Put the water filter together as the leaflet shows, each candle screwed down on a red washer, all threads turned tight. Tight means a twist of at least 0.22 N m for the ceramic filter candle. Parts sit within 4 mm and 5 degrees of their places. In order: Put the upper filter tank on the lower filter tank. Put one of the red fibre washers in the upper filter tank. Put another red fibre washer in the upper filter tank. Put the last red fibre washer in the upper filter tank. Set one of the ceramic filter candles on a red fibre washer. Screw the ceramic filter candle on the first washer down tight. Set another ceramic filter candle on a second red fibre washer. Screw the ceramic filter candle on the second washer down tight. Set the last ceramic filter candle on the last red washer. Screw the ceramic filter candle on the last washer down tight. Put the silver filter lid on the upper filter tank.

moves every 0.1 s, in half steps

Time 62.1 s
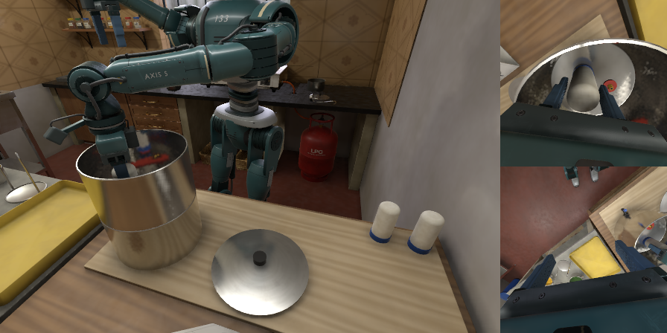C532 R402519448500600499574500433110e373477516 L432578362499600500454499589056e504518384

L500500500500494500500
L500500500500462500500e500492500
L500500500500426500500
L499498498500400500500
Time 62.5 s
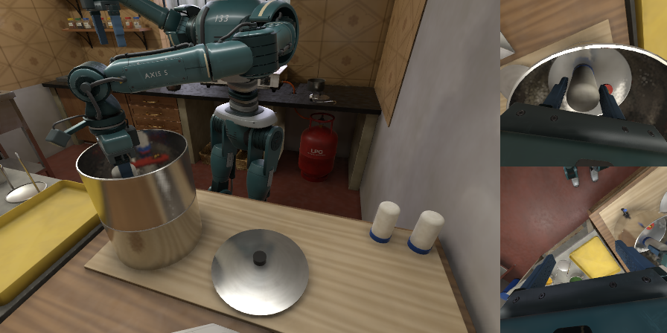C532 R402519448500600499574500433110e373477516 L432578362499600500431499573056e504517384

L502500499500388500500
L502500499500384500500e502494499
L500500500501382502500
L500498500501382502500
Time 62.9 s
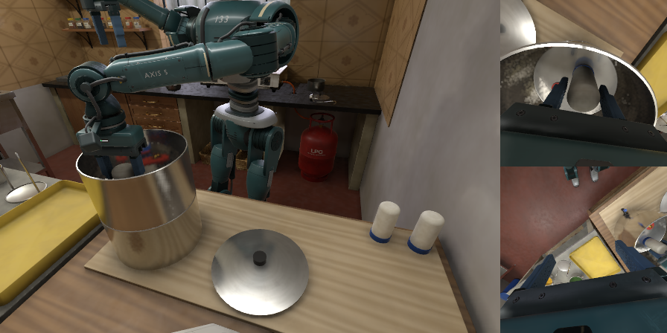C532 R402519448500600499574500433110e373477516 L432578362499600500400499496056e504517384

L503500501500382500500
L502500499500384500500e497494499
L500500500500382500500
L498500501501384502500
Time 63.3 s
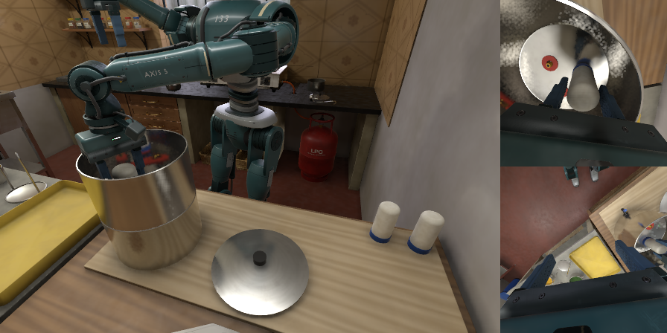C532 R402519448500600499574500433110e373477516 L432578362499600499439499421056e504517384

L499502503501382502500e499498498
L500500500501382502500
L500498500501384502500
L502500499500382500500e499498498
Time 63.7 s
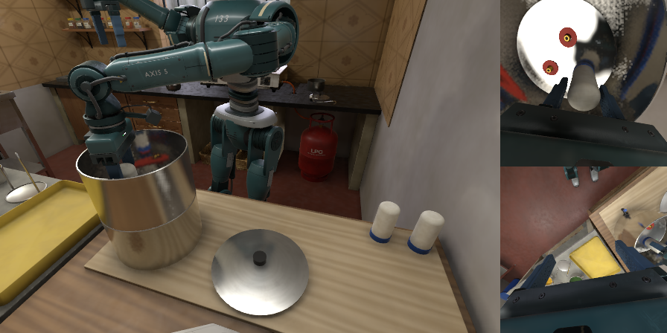C532 R402519448500600499574500433110e373477516 L432578362499600500522500402056e504517384

L500500500500382500500
L498500501501384502500e497496499
L500502500501382502500
L500500500501384502500
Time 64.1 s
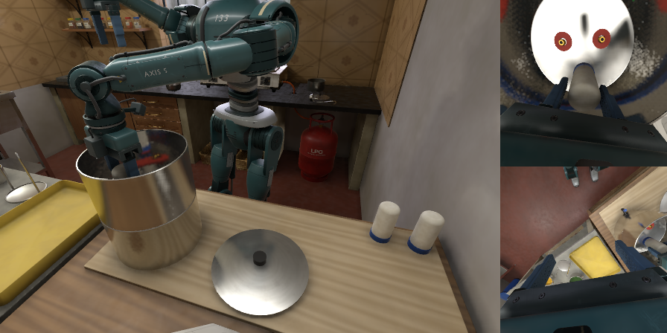C532 R402519448500600499574500433110e373477516 L432578362499600500589501454056e504516384

Re502500499 L500500500501382502500e500496500
L500500500501384502500
L500500500500384500500
Re500502500 L500500500500382500500e498494501
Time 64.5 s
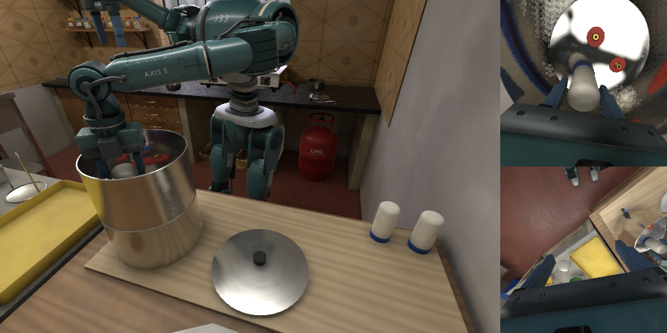C532 R402519448500600499574500433110e373477516 L432578362499600500592501539056e504516384

L500500500501382502500
L500498500501382502500
L500500500501386502500e500496500
L500500500500408500500
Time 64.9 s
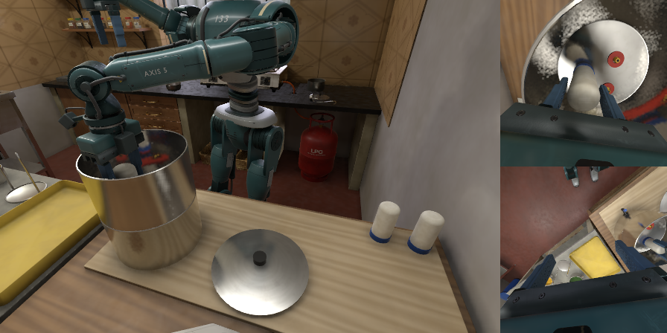C532 R402519448500600499574500433110e373477516 L432578362499600500530500595056e504515384

L500500500500436500500
L500500500500466500500
hold
hold
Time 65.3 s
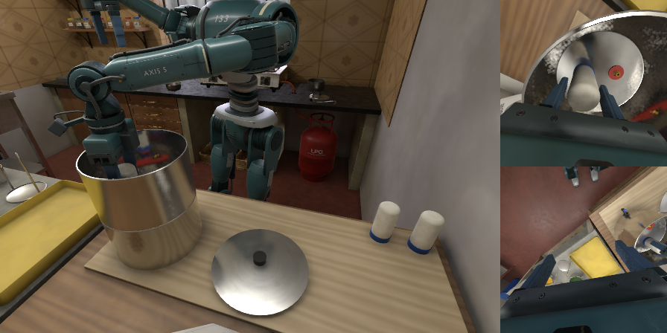C532 R402519448500600499574500433110e373477516 L432578362499600500500500600056e503515384

L500500500500502500482
hold
hold
hold
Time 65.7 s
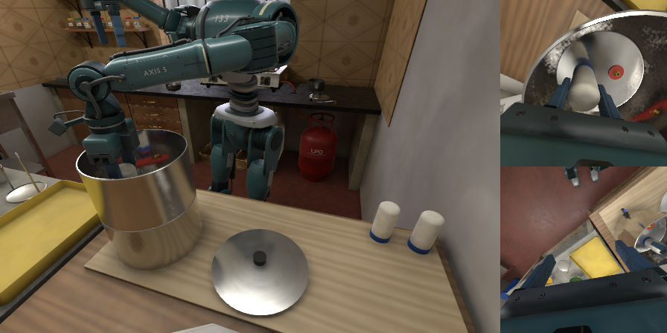C532 R402519448500600499574500433110e373477516 L432578362499600500501500600048e503515384

L500500500500506500500
L500500500500538500500
L500500500500576500500
L500500500500602500500e500500500
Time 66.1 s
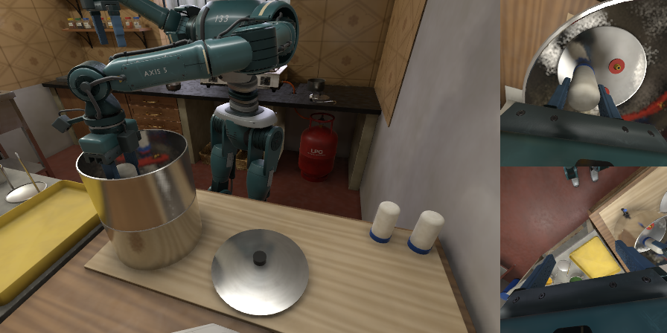C532 R402519448500600499574500433110e373477516 L432578362499600500529500596048e504516384

L500500500499614498500
L500500500499620498500
L500500500499620498500e500500500
L500500500499620498500
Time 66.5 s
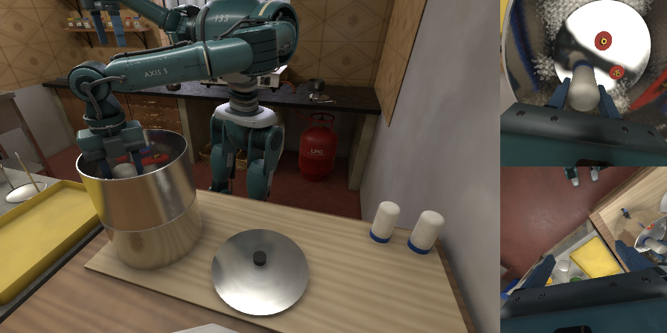C532 R402519448500600499574500433110e373477516 L432578362499600500592501540048e504516384

L500500500499620498500
L500500500499622498500e499502498
L500500500499620498500
L500500500497620499500
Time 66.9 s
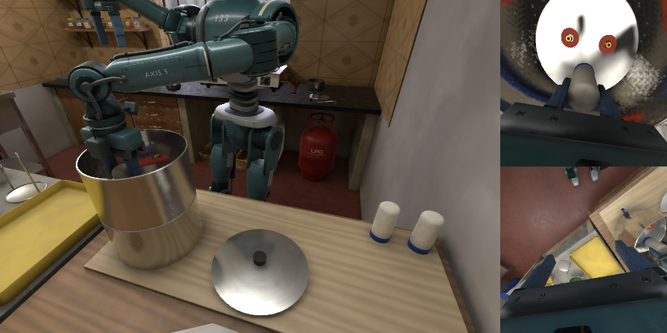C532 R402519448500600499574500433110e373477516 L432578362499600501588501453048e504517384

L500500500497620499500e499498498
L500500500497620499500
L500500500497618499500
L500500500497620499500e499498498
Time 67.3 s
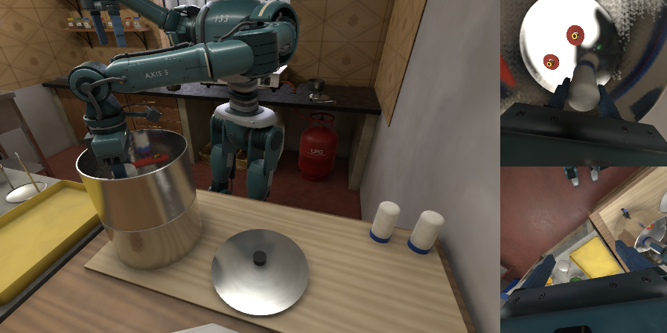C532 R402519448500600499574500433110e373477516 L432578362499600501519501402048e504517384

L500500500497620499500
L500500500497620499500
L500500500497622499500e500500500
L500500500497620499500
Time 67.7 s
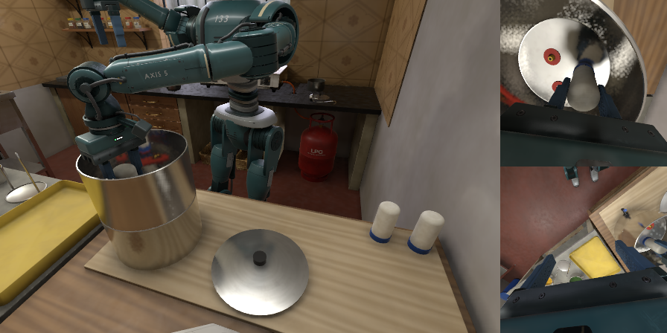C532 R402519448500600499574500433110e373477516 L432578362499600501436501423048e504517384

L500500500497620499500
L500500500498622501500e502500499
L500500500498620501500
L500500500498618501500
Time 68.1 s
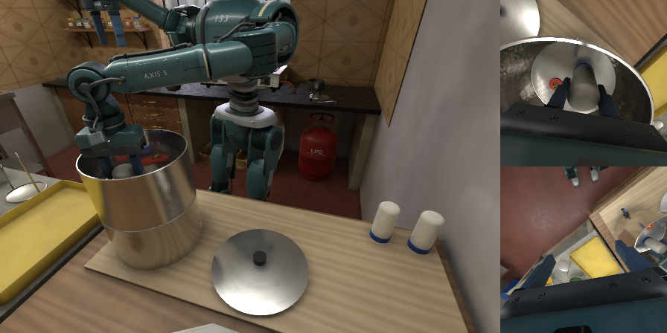C532 R402519448500600499574500433110e373477516 L432578362500600501400500502048e503518384

L500500500498618501500e499498498
L500500500498610501500
L500500500498596501500
L500500500500572500500
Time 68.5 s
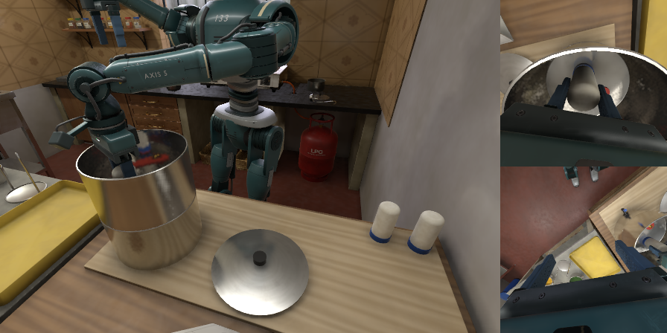C532 R402519448500600499574500433110e373477516 L432578362500600500432500574048e504518384

L500500500500550500500
L500500500500528500500
L500500500500514500510
L500500500500506500509
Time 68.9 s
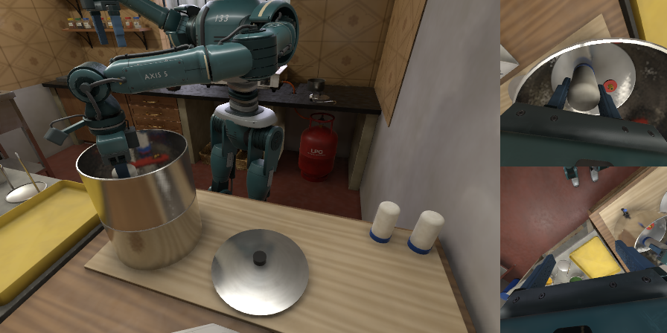C532 R402519448500600499574500433110e373477516 L432578362499600500454500589049e504518384

hold
hold
L500500500500492500500
L500500500500462500500e500494500
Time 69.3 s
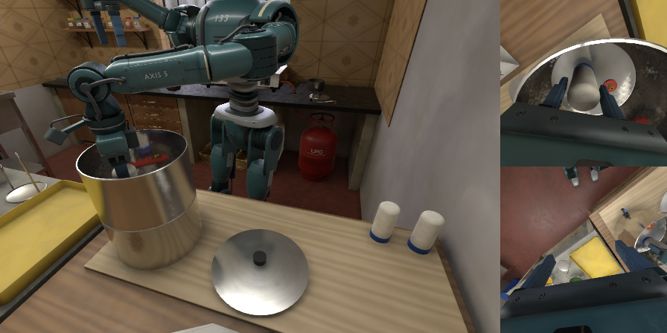C532 R402519448500600499574500433110e373477516 L432578362499600500452500588057e504518384

L500500500500426500500
L500500500498400501500
L500500500498388501500e502496499
L500500500501384502500
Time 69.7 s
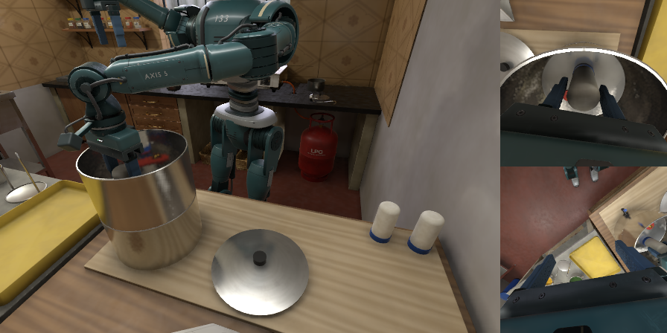C532 R402519448500600499574500433110e373477516 L432579362499600500408500539057e504518384

L500498500501384502500
L500500500501382502500e502494499
L500500500500382500500
L500500500500382500500
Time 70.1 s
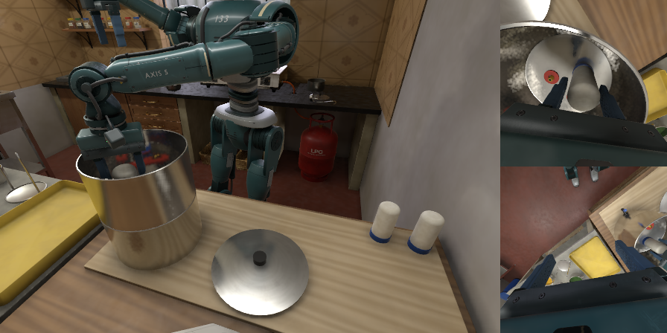C532 R402519448500600499574500433110e373477516 L432578362499600500411499454057e504517384

L500502500500382500500
L500500500501382502500e502496499
L500498500501384502500
L500498500501382502500
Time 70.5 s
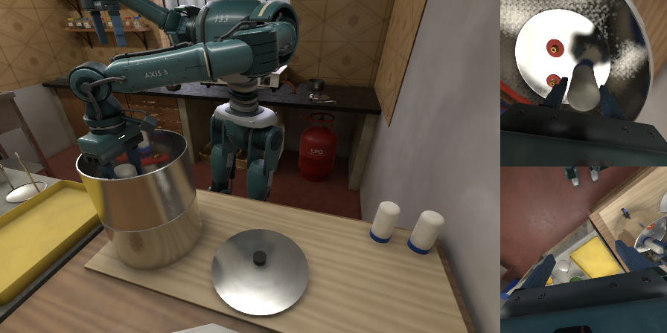C532 R402519448500600499574500433110e373477516 L432578362499600500479499402057e504517384

L500502500500384500500e497498499
L500500500500384500500
L500498500501382502500
L502502499501384502500e502498499
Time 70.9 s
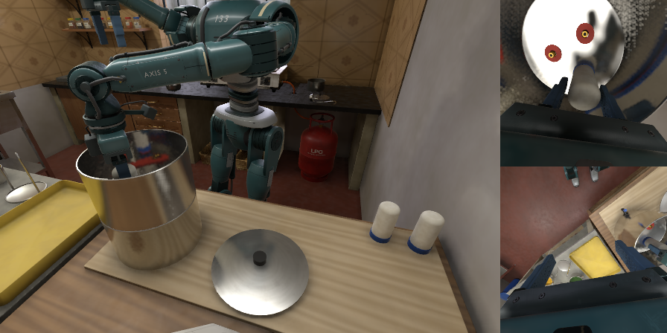C532 R402519448500600499574500433110e373477516 L432578362499600500562500421057e504517384

L500502500501384502500
L498500501501384502500
L500500500500384500500e499496498
L500498500500384500500
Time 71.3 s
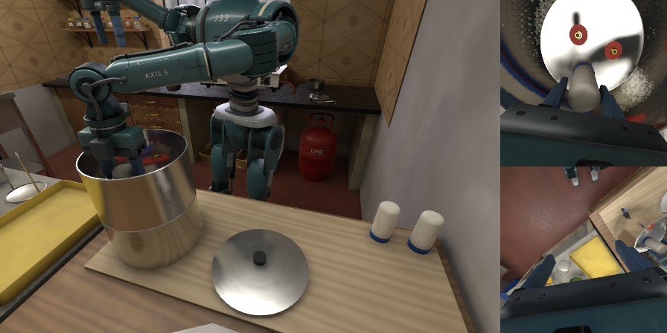C532 R402519448500600499574500433110e373477516 L432579362499600500600501496057e504516384

Re502500499 L500498500501384502500e500494500
L500502500501382502500
L500500500501382502500
Re500502500 L500500500501384502500e500494500
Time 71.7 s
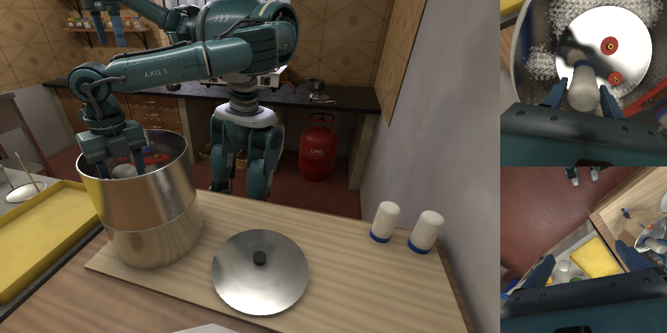C532 R402519448500600499574500433110e373477516 L432578362499600500567501574057e504516384

L500500500500386500500
L500498500500410500500
L500500500500438500500
L500500500500468500500
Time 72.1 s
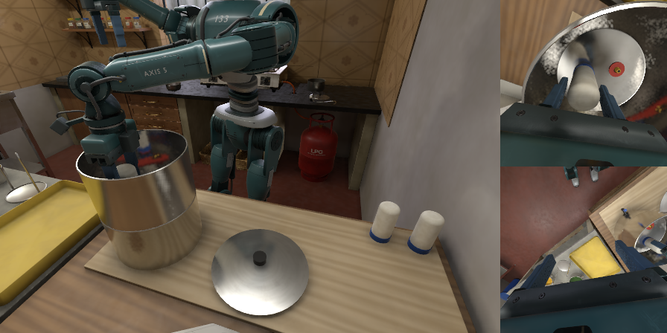C532 R402519448500600499574500433110e373477516 L432578362499600500506500600057e503515384

L500500500500488500500
hold
hold
L500500500500502500481
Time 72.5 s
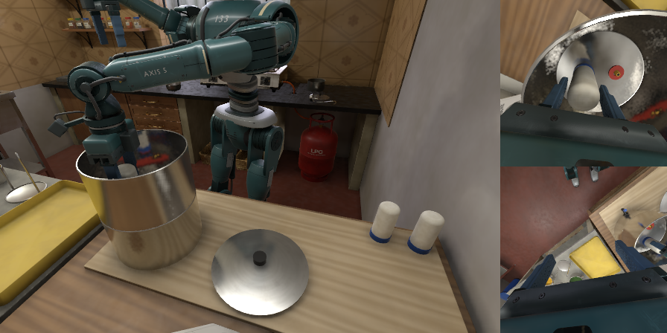C532 R402519448500600499574500433110e373477516 L432578362499600500500500600057e503515384

hold
hold
hold
L500500500500506500500
